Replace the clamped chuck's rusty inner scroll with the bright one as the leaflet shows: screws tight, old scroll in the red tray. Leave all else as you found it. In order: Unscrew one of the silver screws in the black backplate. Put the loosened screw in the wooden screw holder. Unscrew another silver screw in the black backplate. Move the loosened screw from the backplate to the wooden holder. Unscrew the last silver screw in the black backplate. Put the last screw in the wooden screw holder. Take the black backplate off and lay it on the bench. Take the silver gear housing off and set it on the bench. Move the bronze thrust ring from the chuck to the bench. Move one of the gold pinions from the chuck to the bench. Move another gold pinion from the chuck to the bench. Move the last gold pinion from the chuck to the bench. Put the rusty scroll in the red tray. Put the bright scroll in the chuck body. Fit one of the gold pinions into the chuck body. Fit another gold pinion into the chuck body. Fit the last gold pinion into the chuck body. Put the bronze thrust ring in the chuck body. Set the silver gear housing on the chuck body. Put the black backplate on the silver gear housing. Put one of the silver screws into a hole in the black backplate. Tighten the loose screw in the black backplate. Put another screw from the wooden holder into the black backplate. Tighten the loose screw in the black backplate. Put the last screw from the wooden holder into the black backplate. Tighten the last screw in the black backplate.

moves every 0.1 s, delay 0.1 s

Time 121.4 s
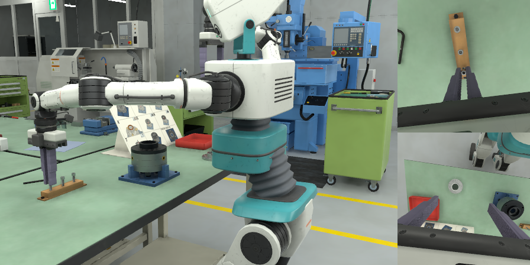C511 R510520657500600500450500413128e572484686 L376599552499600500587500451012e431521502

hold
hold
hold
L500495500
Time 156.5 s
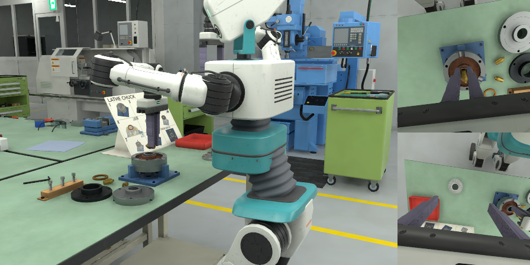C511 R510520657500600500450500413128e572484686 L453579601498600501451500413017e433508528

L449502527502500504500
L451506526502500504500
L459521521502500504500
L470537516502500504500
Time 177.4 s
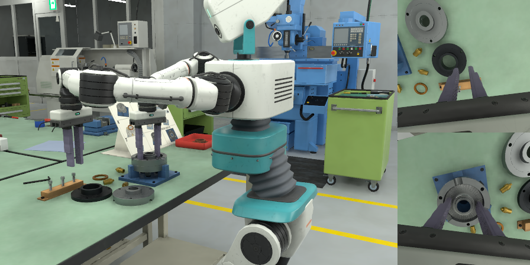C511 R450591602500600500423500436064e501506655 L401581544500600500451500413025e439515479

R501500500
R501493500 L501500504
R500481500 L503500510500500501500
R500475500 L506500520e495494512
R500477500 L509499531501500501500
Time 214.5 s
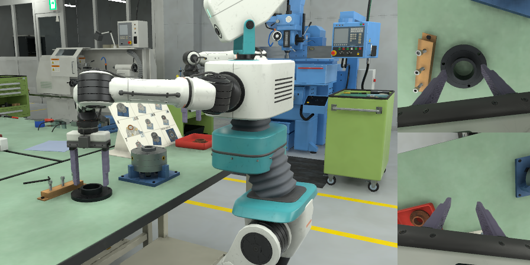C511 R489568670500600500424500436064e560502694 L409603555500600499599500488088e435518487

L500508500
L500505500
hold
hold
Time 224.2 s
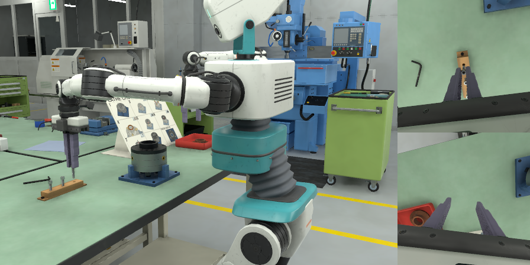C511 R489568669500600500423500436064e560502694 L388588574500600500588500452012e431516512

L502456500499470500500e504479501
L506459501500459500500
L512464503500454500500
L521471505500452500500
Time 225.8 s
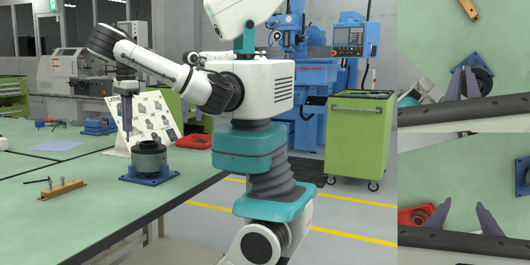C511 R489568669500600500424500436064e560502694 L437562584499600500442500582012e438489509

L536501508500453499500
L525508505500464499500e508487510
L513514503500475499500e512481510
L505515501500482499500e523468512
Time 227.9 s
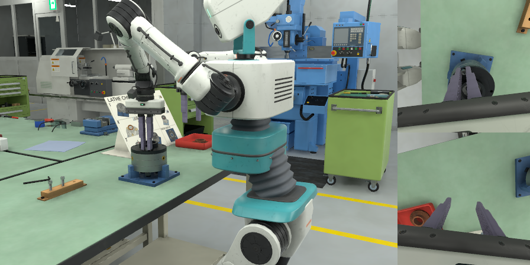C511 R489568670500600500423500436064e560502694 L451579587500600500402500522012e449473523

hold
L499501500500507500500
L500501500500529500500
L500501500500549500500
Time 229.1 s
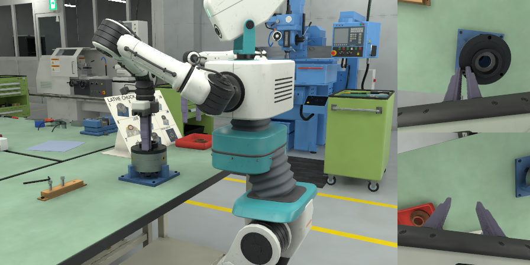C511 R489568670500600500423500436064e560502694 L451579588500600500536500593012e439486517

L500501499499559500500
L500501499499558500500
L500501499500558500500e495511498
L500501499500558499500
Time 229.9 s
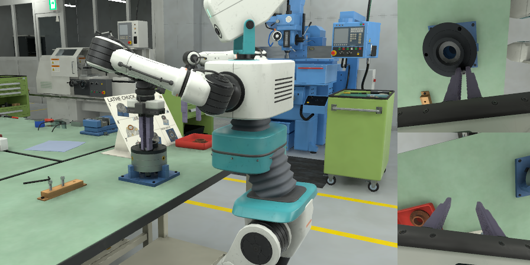C511 R489568670500600500423500436064e560502694 L451579588500600500584500446012e435496516

L499501499499558500500
L499501499499558500500
L499501499500558500500e498507499
L499501499500558500500
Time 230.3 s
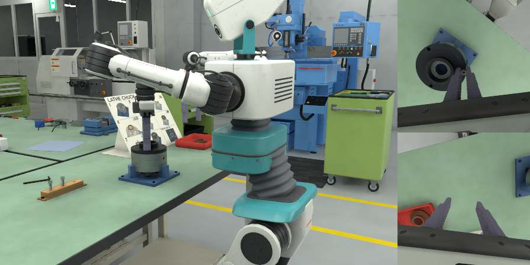C511 R489568670500600500424500436064e560502694 L451579587500600500512500401012e433501515

L499501500500558500500
L499501500500558500500e498507500
L499501500500558501500
L499501500500559501500
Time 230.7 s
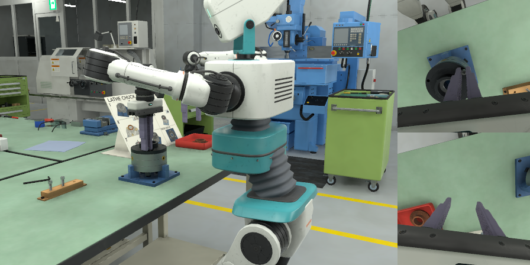C511 R489568669500600500424500436064e560502694 L451579587500600501431501428012e432504515

L499501500500559500500e499506500
L499501500500551500510
L499501500500529500505
hold
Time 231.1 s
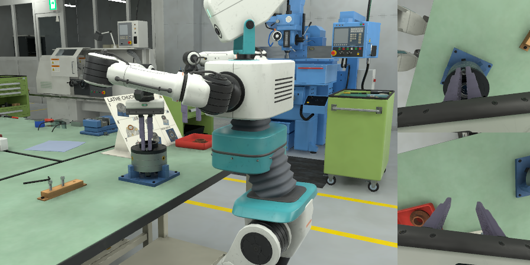C511 R489568669500600500423500436064e560502694 L451579587500600501400500504012e432506514

hold
hold
hold
hold
hold
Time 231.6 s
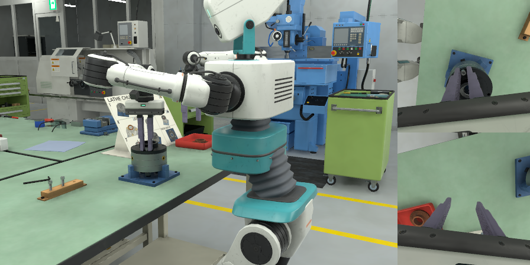C511 R489568669500600500423500436064e560502694 L450579587500600500401500511017e432507514

L501500500500475501500
L500500500500450501500
L500500500500442500500e502492501
L500500500500441499500
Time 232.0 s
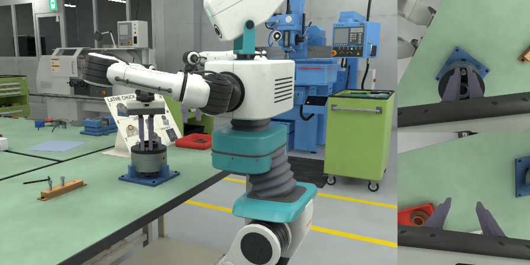C511 R489568669500600500423500436064e560502694 L451579587499600500407500464017e432506515

L500500500500440500500
L500500500500440500500e502491501
L500500500500441500500
L500500500500441500500
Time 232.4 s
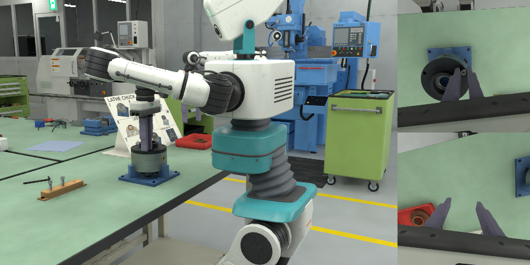C511 R488568669500600500424500436064e560502694 L451579587499600500470500405017e433502515

L500501500500441500500e503491501
L499500500500441500500
L500499500500441500500
L500500500500441500500
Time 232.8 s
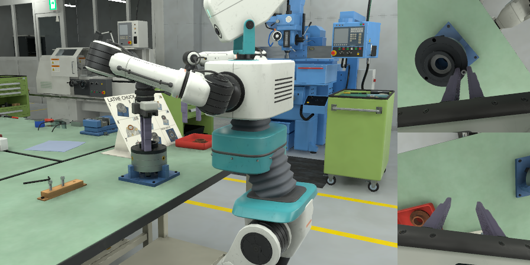C511 R489568670500600500423500436064e560502694 L450580587500600499555499417017e434499516

L500500500501440500500e504489501
L500500500500440501500
L500500500500441501500
L500500500500441500500
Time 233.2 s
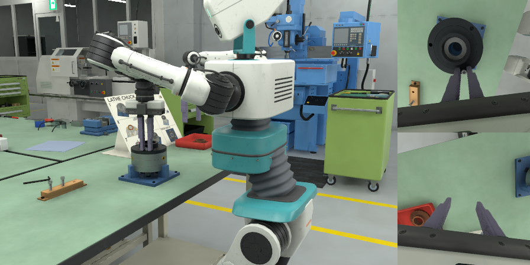C511 R489568669500600500423500436064e560502694 L450580587500600499600500491017e435495516

L500500500500441500500e505488501
L500500501500441500500
L500500500500441500500
L499500500500440501500e507486502
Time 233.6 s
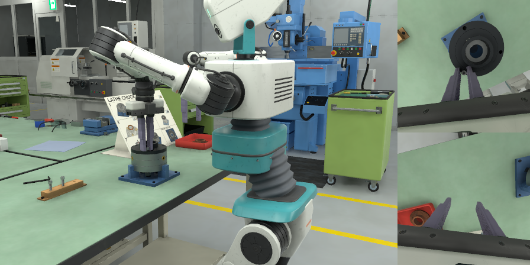C511 R489568670500600500423500436064e560502694 L451580588501600499569500572017e437490517

L500499500500440501500
L501499500500445500483
L500500500500466500500
L499500500500488500500
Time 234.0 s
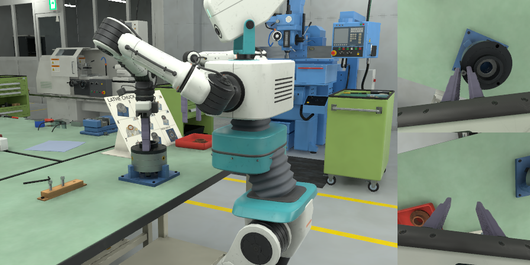C511 R489568670500600500423500436064e560502694 L450579587500600500493500600014e440485518

hold
L500500500500504500500
L500500500500525500500
L500500500500548500500e495509498
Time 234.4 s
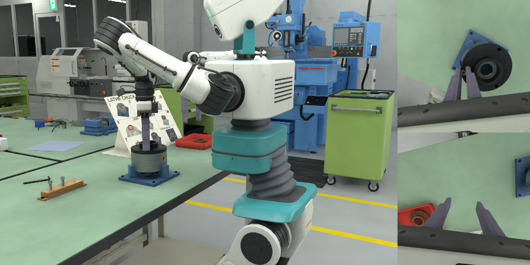C511 R489568669500600500424500436064e560502694 L450579587500600500496500600012e440484518

L500500500500558500500
L500500500500559500500
L500500499500559500500
L500500499500559500500e495510497
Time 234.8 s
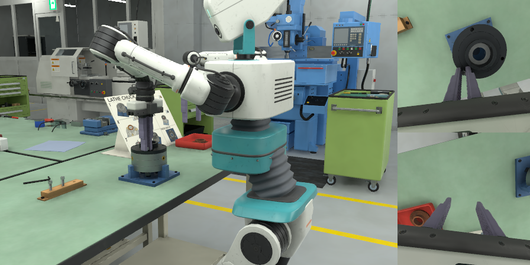C511 R489568670500600500424500436064e560502694 L451579588500600500580500560012e437491517

L499501499500559500500
L499501499500559500500
L499501499499559500500e496510499
L499501499499559500500
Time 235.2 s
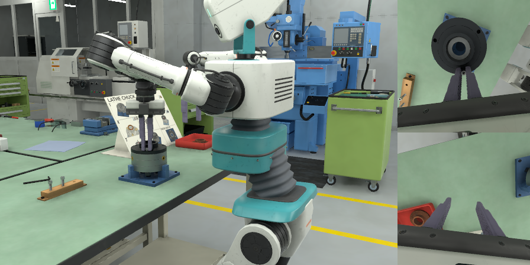C511 R489568670500600500423500436064e560502694 L451580588500600500599500486012e435495516

L498501499500560500500
L498501499500560500500e497508498
L498501499500559500500
L497501499499559501500
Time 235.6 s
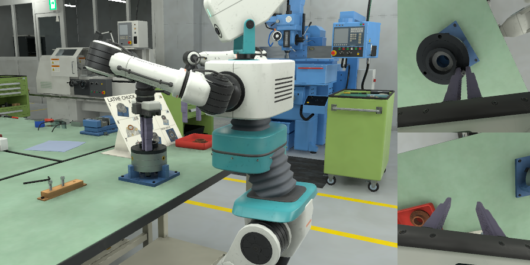C511 R489568669500600500424500436064e560502694 L451580588500600500550500414012e434499515

L497501499500559501500
L497501500500559500500e499505500
L497501500500559501500
L497501500500559501500
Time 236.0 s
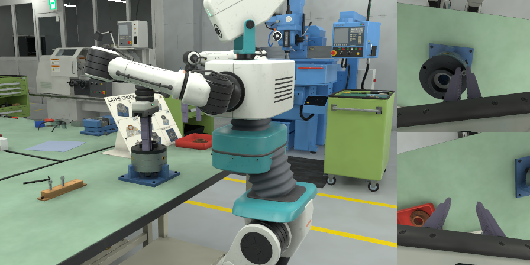C511 R489568669500600500424500436064e560502694 L451580587501600500464500407012e433502515

L497501501500559501500
L498501501500559501500e499505501
L498501501500559500500
L498501501500555500510
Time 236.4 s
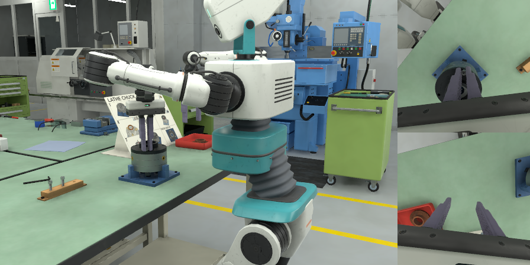C511 R489568669500600500424500436064e560502693 L451580587501600500402500481012e432506515

L498501501501535501505
hold
hold
L499501501500500500500
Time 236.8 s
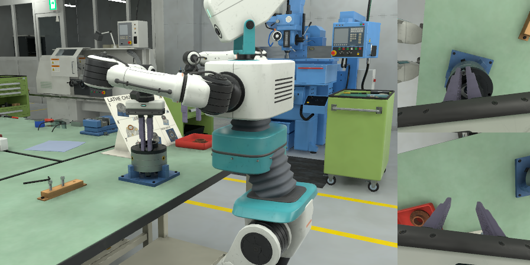C511 R489568669500600500423500436064e560502693 L450580587500600500401500511017e432508514

hold
hold
hold
L500500500500475500500e501494500
L500500500500450500500
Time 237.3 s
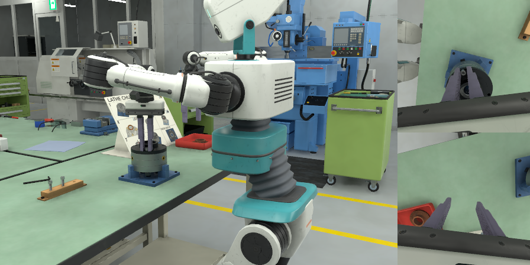C511 R489568669500600500424500436064e560502694 L450580587500600500401500512017e432508515

L500499501500441500500
L500500500500441500500e502493501
L500500500500440500500
L500499500500440500500
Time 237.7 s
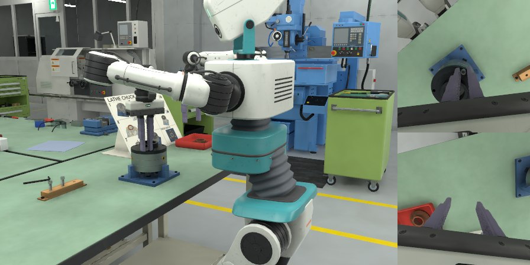C511 R489568669500600500424500436064e560502694 L450580587500600500423500436017e432505515

L500500500500441500500e502491501
L500500500500441500500
L500500500500441500500
L500500500500441500500e503491501
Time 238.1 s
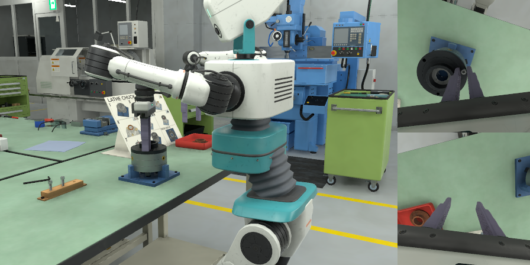C511 R488568669500600500424500436064e560502694 L450580587500600500502500400017e433501515

L500500500500440500500
L500499500500440500500
L500499500500441501500
L500500500500441501500e504489501
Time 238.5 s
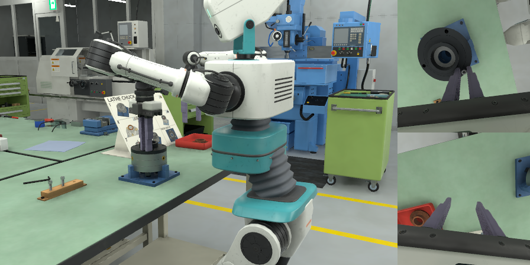C511 R489568669500600500423500436064e560502694 L450580587500600499580500440017e434498516

L500500500500441500500
L500500500501441500500e505488501
L500500500500441500500
L500500500500441500500
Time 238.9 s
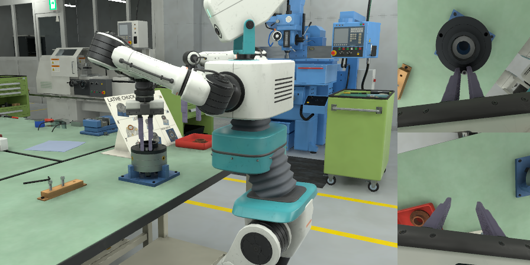C511 R489568670500600500423500436064e560502694 L450580587500600500597500524017e436493516

L500500500500440500500
L500499500500440501500e507486503
L500500500500441500500
L500500500500445500483
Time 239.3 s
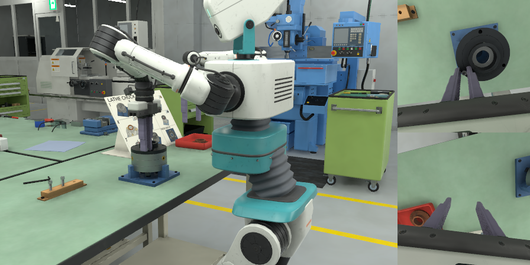C511 R489568669500600500424500436064e560502694 L450580587500600500530500595017e439487518

L500500500500466500500
L500500500500488500500
hold
hold
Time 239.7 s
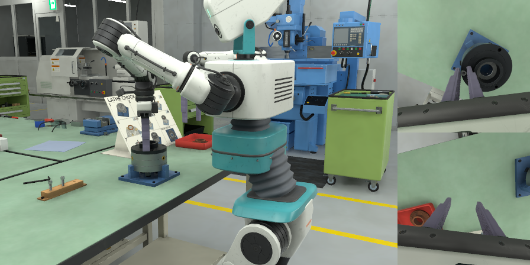C511 R489568669500600500424500436064e560502694 L450580587501600500489500599013e440485518

hold
L500500500500504500500
L500500500500525500500e499502500
L500500500500547500500
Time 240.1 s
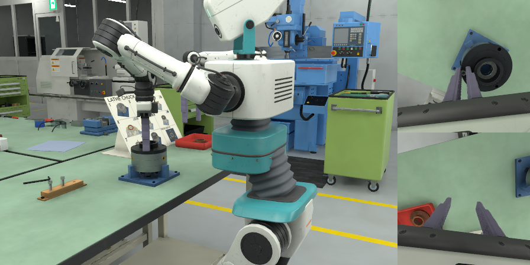C511 R489568669500600500424500436064e560502694 L450580587501600500496500600012e440485518

L500500500500557500500
L500500500500559500500
L500500499500560500500
L500500499500559500500e495510497
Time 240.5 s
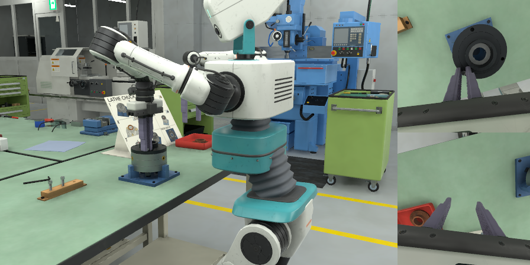C511 R489568670500600500423500436064e560502694 L451580588500600500573500568012e437490517

L499500499500559500500
L499500499500560500500
L499500499500559500500e497509498
L499500499500559500500
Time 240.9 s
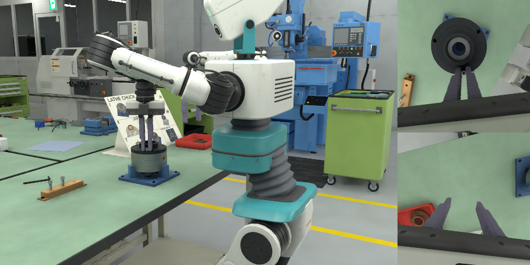C511 R489568670500600500423500436064e560502694 L451580588500600500599500485012e435495516

L498500499499559500500
L498500499500559500500e497508499
L498500499500559500500
L497500499500560501500
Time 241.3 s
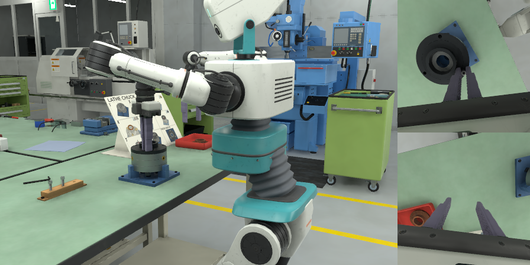C511 R489568670500600500423500436064e560502694 L451580588501600500551500414012e434499516

L497500499500559501500e498508499
L497500500500559501500
L497500500500559501500e499504499
L497500500500559501500
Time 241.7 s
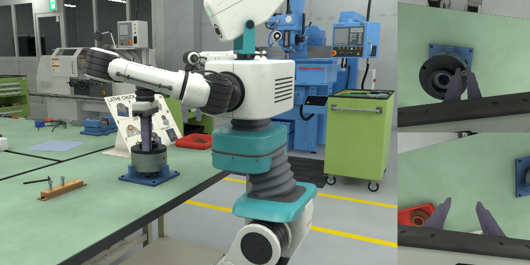C511 R489568669500600500424500436064e560502694 L451580587500600500454500411012e433503515

L497500501500559501500
L497500501501559500500
L498500501501559500500e499505499
L498500501501555501510
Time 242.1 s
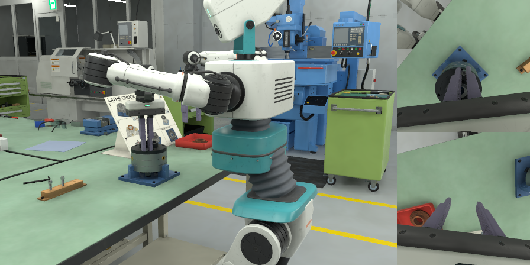C511 R489568669500600500424500436064e560502694 L451580587501600500402501480012e432507514

L498500501500535501505
hold
hold
L499500502501500501500
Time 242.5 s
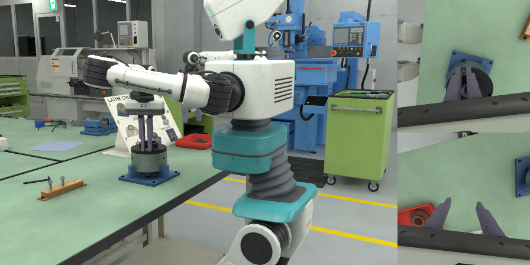C511 R489568669500600500423500436064e560502694 L450580587500600500401500511017e432508515

hold
L500500500500500500500
hold
hold
